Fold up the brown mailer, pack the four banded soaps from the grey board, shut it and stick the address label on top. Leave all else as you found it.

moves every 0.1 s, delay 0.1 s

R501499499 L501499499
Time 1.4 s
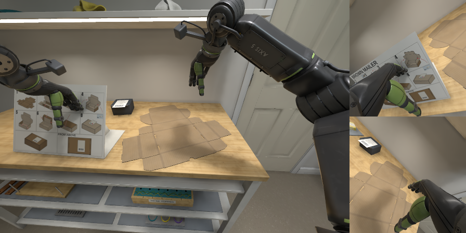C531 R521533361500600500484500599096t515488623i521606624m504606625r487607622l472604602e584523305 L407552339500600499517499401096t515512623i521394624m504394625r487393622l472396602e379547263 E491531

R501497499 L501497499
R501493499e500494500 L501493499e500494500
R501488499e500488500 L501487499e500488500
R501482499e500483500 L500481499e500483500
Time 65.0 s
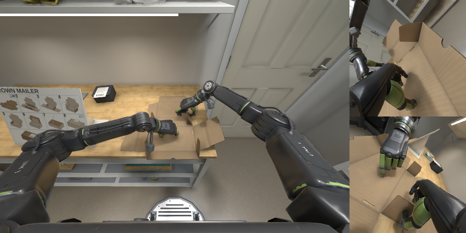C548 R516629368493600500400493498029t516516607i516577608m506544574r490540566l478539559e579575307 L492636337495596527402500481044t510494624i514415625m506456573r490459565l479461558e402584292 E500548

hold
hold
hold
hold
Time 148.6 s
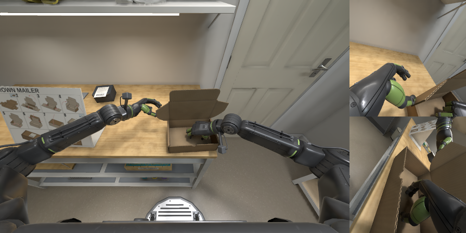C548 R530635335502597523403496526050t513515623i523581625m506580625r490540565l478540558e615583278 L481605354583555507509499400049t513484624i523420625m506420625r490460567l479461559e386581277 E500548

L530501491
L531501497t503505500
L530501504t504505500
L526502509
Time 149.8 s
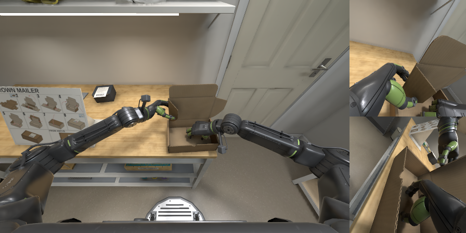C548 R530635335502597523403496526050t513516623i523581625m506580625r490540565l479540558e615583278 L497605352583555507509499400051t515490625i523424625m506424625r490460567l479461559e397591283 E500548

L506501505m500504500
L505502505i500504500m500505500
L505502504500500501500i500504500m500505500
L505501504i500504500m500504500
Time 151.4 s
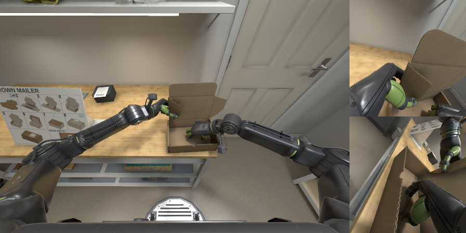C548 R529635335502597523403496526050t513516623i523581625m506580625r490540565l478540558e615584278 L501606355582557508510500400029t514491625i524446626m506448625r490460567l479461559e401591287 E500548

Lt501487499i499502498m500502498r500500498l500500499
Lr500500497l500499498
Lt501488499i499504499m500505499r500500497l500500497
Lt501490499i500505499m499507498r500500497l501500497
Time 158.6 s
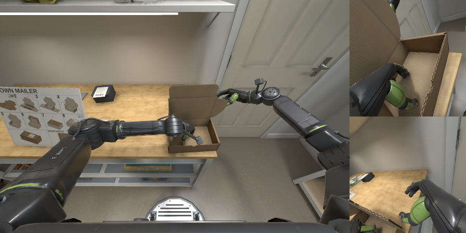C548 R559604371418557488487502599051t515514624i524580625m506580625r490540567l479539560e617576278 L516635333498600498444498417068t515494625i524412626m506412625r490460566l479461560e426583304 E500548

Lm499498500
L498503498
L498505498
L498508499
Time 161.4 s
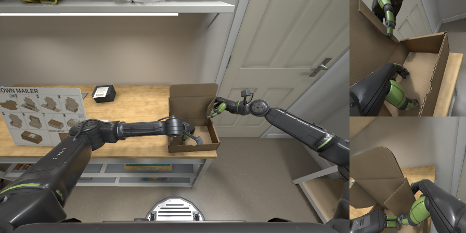C548 R540605356418557492490500599052t515508625i524575625m506575625r490540567l479539560e622574271 L516636334499600500444499417070t515495624i523409625m506413624r490460565l479461559e427584304 E500548

R496501502i500495500m500495500 Lt500484499m500506500r500500497l501499497
R496500502i500496500m500495500 Lt501488499m500503500r500500497l501500497
R496500502i500496500m500495500 Lt501494500m500499501l500500498
R495500502i500496500m500495500 Lt500499500m500497501r500500497l500500498
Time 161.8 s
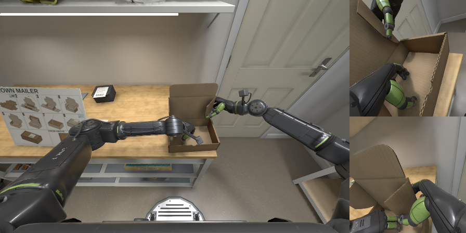C548 R539605356418557492490500599047t515507625i524569625m506568625r490540567l479539560e622575272 L517636334500600499444499417060t515488624i523409625m506418624r491460561l480461555e427584304 E500548

R495500502i500496500m500495500 Lt500501500i500505500m500496501
R494501501i500496500m500495500 Lt500502500m500495501r499499499l500499499
R493501501i500495500m500495500 L496514496t500503501i501504501l500499501
R493501501i500495500m500495500 Lr499499502
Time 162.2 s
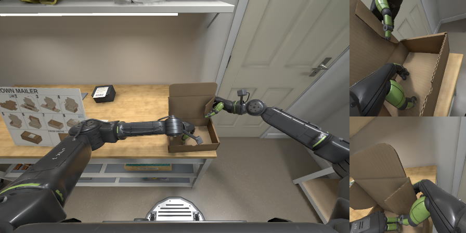C548 R538606357418557492490500600041t515507625i524564625m506562625r490540565l479539560e621575273 L516636334500600499444499417060t515489624i523410625m506419624r490460559l479460553e426584304 E500548

R493500500i500495500m500495500 Lt500503501i501503501l500500502
Ri500495500m500495500 Lm500496501r500500503l500501502
Ri500495500m500495500 Lt500504500m500496501l500501502
Ri500495500m500495500 Lr500500502
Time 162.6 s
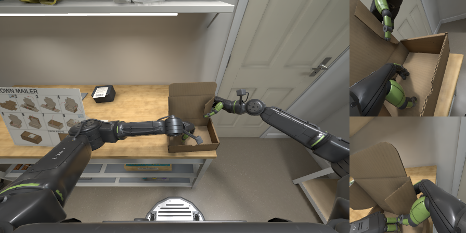C548 R537606358418557492491500600035t515507625i524558625m506555625r490540564l479539560e620575273 L516636334500600499444499417061t515489624i523411625m506417624r490459562l478460556e426584304 E500548

Ri500495500m500496500 Li501502500l501500502
Rt500505500i500496500m500499499 Lr500500501
Rt500512500i499497499m500497498r500500501l500500499
Rt501518498i498495497m500494496r500501498l500500497 Lr500500501
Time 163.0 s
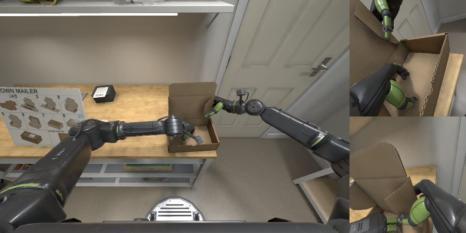C548 R537606358418557492491500600031t515508625i524554626m506554626r490540564l479539560e620575273 L516636334500600499444499417061t515489624i523411625m506417624r490459564l479461558e426584304 E500548

Rt501520498i498493496m500491496r500500497
Rt501514498i498492496m499491495r500500497l501500497
Rt500513498i498489497m499488496r500501497l501501497
Rm499489497r500501498
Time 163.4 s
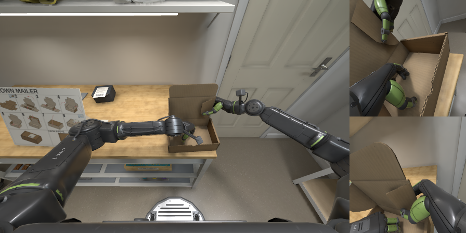C548 R537606357418557492491500600009t516524623i523548623m506548623r490540560l479539556e620575273 L516636334500600499444499417061t515489624i523410625m506417624r490459565l479461558e426584304 E500548

Rt500509499i498492499r500501498l500501498
Rt501512497l500500498 Lm500496501
Rt502514497r499501498l500500498
Rl500501498
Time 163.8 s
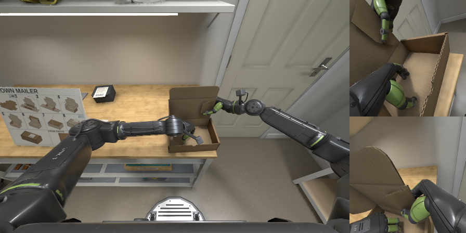C548 R537606357418557492490500600005t514524624i522543623m504544624r490541557l479540553e620575273 L517636334500600499444499417061t515489624i523410625m506416624r490459565l479461558e427584304 E500548

Rr499501499
hold
hold
R504499498t501509498i500497499m501496498l500501499
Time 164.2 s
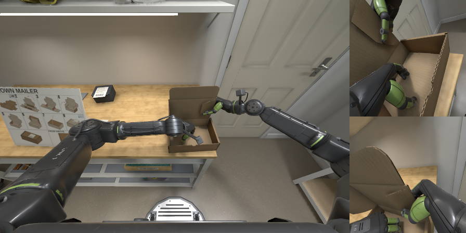C548 R537606357418557492490500600005t514524624i522543623m504544624r490542556l478541552e620575273 L517636334500600499444499417061t515489624i523410625m506416624r490459565l479461558e427584304 E500548

R511499496t500502500i500499500m500499500l500501500
R516498496t500498500i500501500m500501500l500499500
R518498496t500495500i500503500m499502499l500499501
R519498496t500494500i500506500m499507499r500499501
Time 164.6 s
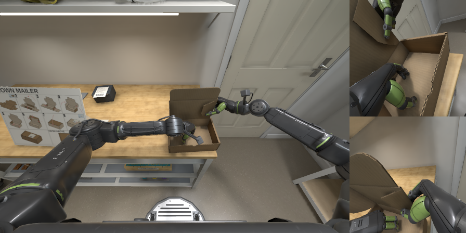C548 R541605356418557492490500600009t514522624i522545624m505547625r490542556l478541552e622575271 L517636334500600499444499417061t515489624i523410625m506416624r490459565l479461558e427584304 E500548

R520498495t501485499i500531499m498529499r500499504l501500502
R520499495t501480499i500537497m500537498l501499505
R521498496t501488500i499535496m501527499r500499507
R529496498t500501500i500512500m503508500
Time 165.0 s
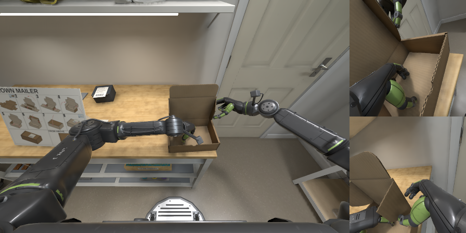C548 R550605355418557492490500600059t515504624i523578623m504579624r490541560l478540555e624574266 L517636334499600499444499417061t515489624i523410625m506416624r490459565l479461558e427584304 E500548

R534494499t500510501i501499503r500499505l500500502
R524496499i501494503m501497501r500500502
Rl501500502
Rt500502500i500498500r500500501
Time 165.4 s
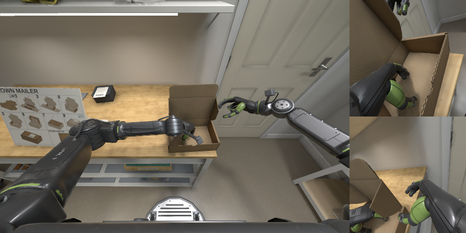C548 R561604354418557492490500600055t515512624i523582625m506581625r490540565l478540558e627573262 L517636334499600499444499417061t515489624i523410625m506416624r490459565l479461558e427584304 E500548

Rt500501500
hold
R499499500
hold
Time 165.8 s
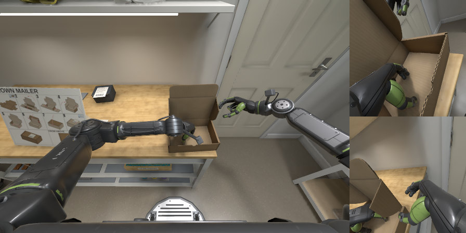C548 R561604354418557492490500600053t515513624i523580625m506581625r490540566l479540559e627573262 L517636334500600499444499417061t515489624i523410625m506416624r490459565l479461558e427584304 E500548

R500500501
hold
hold
hold
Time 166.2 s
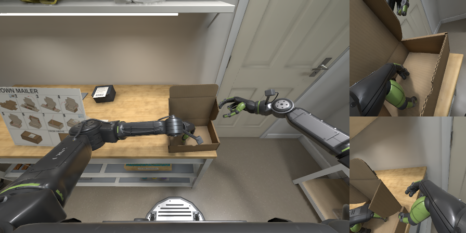C548 R561604355418557492490500600053t515513624i523580625m506581625r490540566l479540559e626573262 L517636334500600499444499417061t515489624i523410625m506416624r490459565l479461558e427584304 E500548

R504494480501498494500t500488500i500512500m500512500 L495497495498501502500t500506501i501501501m500495502
R508489461502496488500t500481500i500519500m500519500 L494479494t500510501i501497501m500490502r500501501l500500501
R510486452502495485500 L495463494499501501500t500513500i500492500m500488500
R509487451502494485500i500508500 L497456494499502501500t500511500i500490500m500489500r500500501e499476509
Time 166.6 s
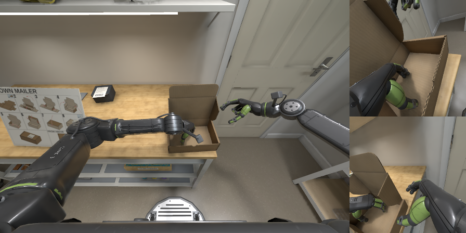C549 R564602344425566490487500599082t515498625i524595626m506595625r490540566l479540559e630567255 L515630332498600497443496418074t515497625i524408626m506409626r490460565l479461559e426582303 E500548

R506489457502494485500 L497456495499502501500e499474509
R502491465502495485500 L496457495499502501500m500497500e499474508
R497492474502495485500 L487463483
R493494480502495484500 L477469470
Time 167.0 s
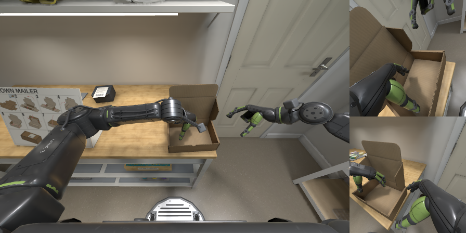C548 R567598327443581488479500598091t515494624i524600626m506599625r490540566l479540559e634554242 L514612330497600496441495419092t515506625i524400626m506400626r490460566l479461559e425572308 E500548

R489495483502495483500 L470471465500499500500
R488495485503495483500 L465472469500497499500
R488496487503495483500 L460475477499494499500
R488497487503496484500 L455476485499491498500
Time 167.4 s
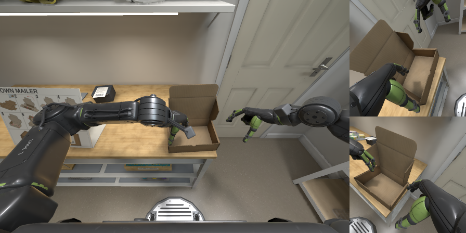C548 R564597321466593488473502596091t515494624i524600626m506599625r490540566l479540559e634553241 L501600317498600496443496418092t515506625i524400626m506400625r490460566l479461559e415566305 E500548

R488497487503496484500 L452477494500489498500
R487497487503495483500 L449477501500488498500e455485472
R487497487503495483500 L448477507499488498500e457485468
R489496488502496484500e494509526 L448477511499488498500e459486465
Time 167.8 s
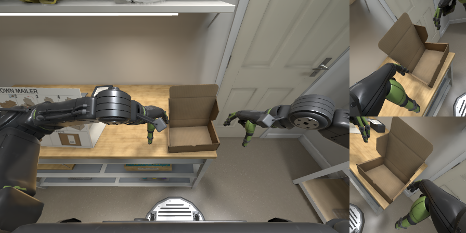C548 R560596316490599492467505594091t515494624i524600626m506599625r490540566l479540559e633557248 L481591315502600496457497410092t515506625i524400626m506400625r490460566l479461559e397561296 E500548

R493498492501498490500 L449478510500488498500e463488462
L449477506500488497500
L450477500500488497500
L450477496500488498500
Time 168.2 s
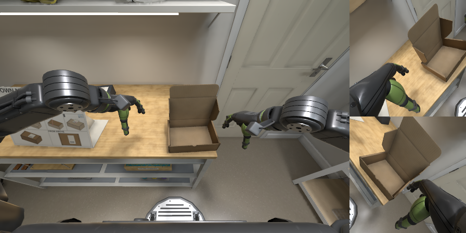C548 R559596313502600493466507594091t515494624i524600626m506599625r490540566l479540559e632559255 L460581319507600496474498403092t515506625i524400626m506400625r490460566l479461559e381556279 E500548

L450477492500488498500
R500499499 L451478488500489498500
L460482486500491498500
L470486487499493499500
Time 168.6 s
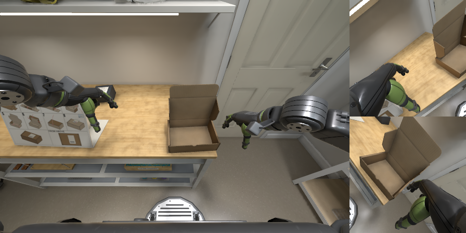C548 R559596313502600493466507594091t515494624i524600626m506599625r490540566l479540559e632559255 L439572315511599498491499400092t515506625i524400626m506400625r490460566l479461559e370551258 E500548

L475488488499494499500
L474487487500494499500
L465483484500491499500
L455480483500489498500
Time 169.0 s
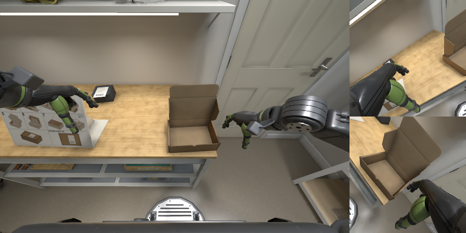C548 R559596313502600493466507594091t515494624i524600626m506599625r490540566l479540559e632559255 L427566309513599499501499400092t515506625i524400626m506400625r490460566l479461559e367549242 E500548

L450478486500488497500
L453478491500489498500e502499473
L471486496500493499500e501502489
L490495499
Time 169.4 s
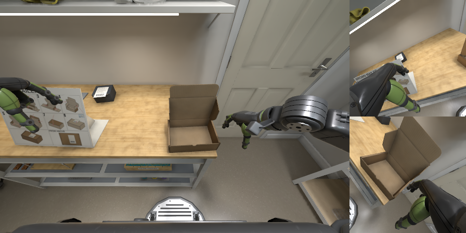C548 R559596313502600493466507594091t515494624i524600626m506599625r490540566l479540559e632559256 L408558305517599502517499402092t515506625i524400626m506400625r490460566l479461559e368547225 E500548

hold
hold
hold
hold
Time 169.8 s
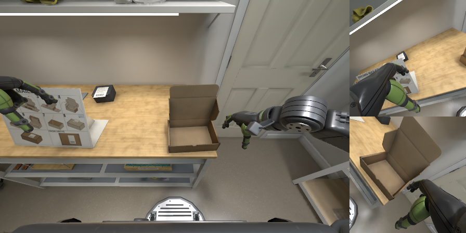C548 R559596313502600493466507594091t515494624i524600626m506599625r490540566l479540559e632559255 L407558305517599501518498402092t515506625i524400626m506400625r490460566l479461559e367548224 E500548

R501499499
R502499499 L501498498
hold
hold
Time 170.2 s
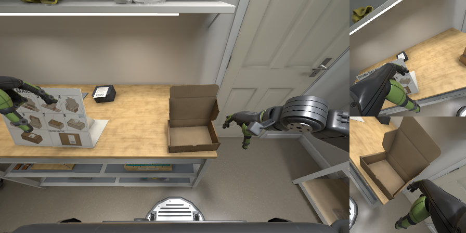C548 R559596313502600493466507594091t515494624i524600626m506599625r490540566l479540559e632559255 L407557304517599501518498402092t515506625i524400626m506400625r490460566l479461559e368548224 E500548

R500499499
hold
hold
B499502499
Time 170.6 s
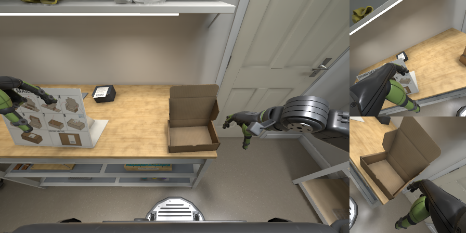C548 R559596313502600493466507594091t515494624i524600626m506599625r490540566l479540559e632559255 L407557304517599501518498402092t515506625i524400626m506400625r490460566l479461559e368548224 E500548

B498507497
B496512494
B494516492
B493520490
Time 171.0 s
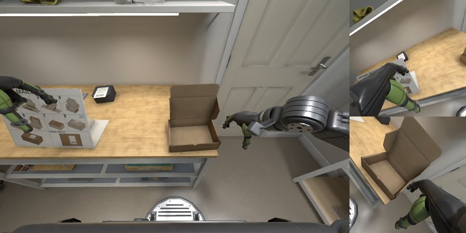C548 R559596313502600493466507594091t515494624i524600626m506599625r490540566l479540559e632559255 L407557304517599501518498402092t515506625i524400626m506400625r490460566l479461559e367548224 E500548

B492524488
B490528486
B489532484
B488537482
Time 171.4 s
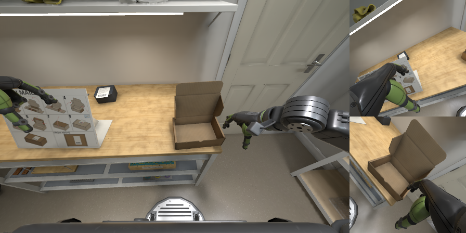C548 R559596313502600493466507594091t515494624i524600626m506599625r490540566l479540559e633559256 L407557304517599501518498402092t515506625i524400626m506400625r490460566l479461559e369548224 E500548

B486540480
B485544478
B484547476
B483550474
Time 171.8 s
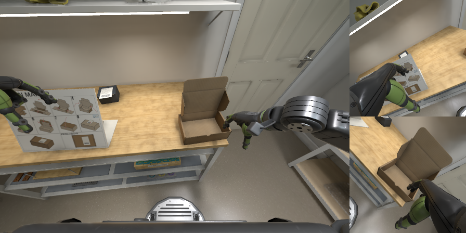C548 R559596313502600493466507594091t515494624i524600626m506599625r490540566l479540559e634559257 L407557304517599501518498402092t515506625i524400626m506400625r490460566l479461559e370548224 E500548

B482553473
B482556472
B481559471
B480561470
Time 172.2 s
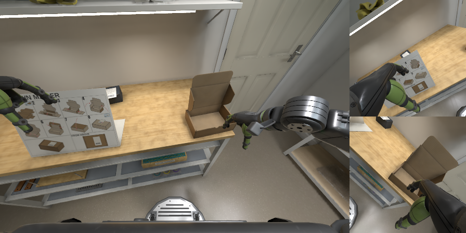C548 R559596313502600493466507594091t515494624i524600626m506599625r490540566l479540559e635559258 L407557304517599502518498402092t515506625i524400626m506400625r490460566l479461559e370548224 E500548

B479563469
B479564468
B479566467
B478567466
